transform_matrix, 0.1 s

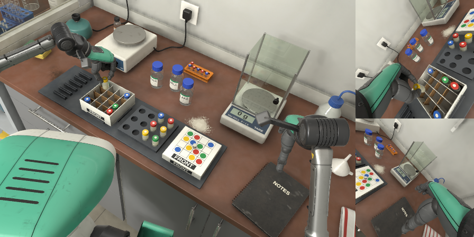R 434 -432 1138, 0 -1 -100, 100 0 0, 96, tips 15 -12 123, 21 106 124, 4 106 125, -13 107 122, -28 104 102. L 610 142 1022, 3 4 -100, -80 60 0, 6, tips 15 -31 124, 16 -60 126, 6 -44 64, -9 -41 57, -22 -41 51. Base. Camera -67 -270 1724, 64 14 -76, 30 -95 8
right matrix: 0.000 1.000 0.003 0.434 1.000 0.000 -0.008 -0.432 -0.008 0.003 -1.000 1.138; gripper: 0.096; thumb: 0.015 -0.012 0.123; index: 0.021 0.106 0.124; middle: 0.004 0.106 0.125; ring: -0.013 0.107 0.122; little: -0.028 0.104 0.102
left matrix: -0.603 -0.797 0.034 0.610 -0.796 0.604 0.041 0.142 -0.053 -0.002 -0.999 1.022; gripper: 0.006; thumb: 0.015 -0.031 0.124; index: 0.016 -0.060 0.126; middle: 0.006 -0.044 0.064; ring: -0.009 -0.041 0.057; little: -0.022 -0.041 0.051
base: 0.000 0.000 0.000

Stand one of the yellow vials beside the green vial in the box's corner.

right matrix: 0.000 1.000 0.003 0.434 1.000 0.000 -0.008 -0.433 -0.008 0.003 -1.000 1.138
left matrix: -0.599 -0.800 0.036 0.612 -0.798 0.601 0.053 0.164 -0.064 0.002 -0.998 1.017; gripper: 0.000; thumb: 0.016 -0.042 0.121; index: 0.018 -0.049 0.122; ring: -0.010 -0.042 0.057; little: -0.021 -0.041 0.052
